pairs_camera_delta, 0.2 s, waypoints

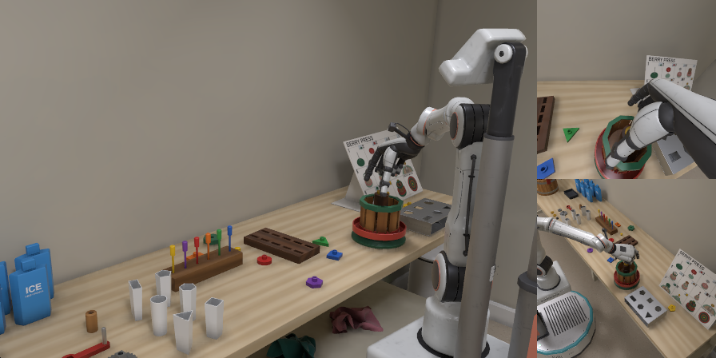R 356 14 1816, -37 90 25, -18 -33 93, 89, tips 22 -10 176, 21 139 178, 9 62 105, -14 57 94, -31 55 85. Base. Camera 734, 2 -96 -29

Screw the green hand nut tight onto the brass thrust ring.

position x=-45 y=+9 z=-3 rotation rx=+0.2 ry=+0.4 rz=-1.4 grip=-16 thumb thumb_x=+0 thumb_y=+10 thumb_z=+1 index index_x=+0 index_y=-14 index_z=+0 middle middle_x=+0 middle_y=+0 middle_z=+0 little little_x=+1 little_y=+0 little_z=+0 | base forward=+0 left=+0 turn_left=+0.0
